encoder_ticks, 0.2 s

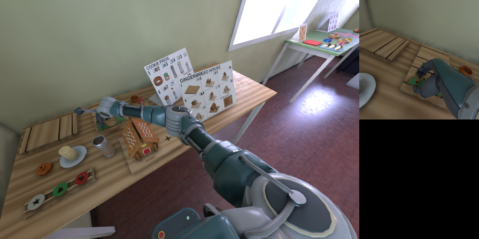R joints 69 2 -76 54 50 -46 57, 701 174 71, -2 39 -92, 99 12 3, 23, tips 14 28 124, 23 66 125, 6 66 125, -10 40 66, -21 39 59. Torso joints 741. Base. Head -26 49. Camera 125 -36 599, 59 -29 -75, -44 -90 0
2833,2075,1185,2666,2613,1522,2695,23,14,28,124,23,66,125,6,66,125,-10,40,66,-21,39,59,741,0,0,2048,1749,2602

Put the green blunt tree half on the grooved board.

2825,2072,1184,2658,2606,1532,2695,23,15,28,124,23,66,125,7,66,125,-10,41,66,-21,39,59,741,0,0,2048,1750,2602
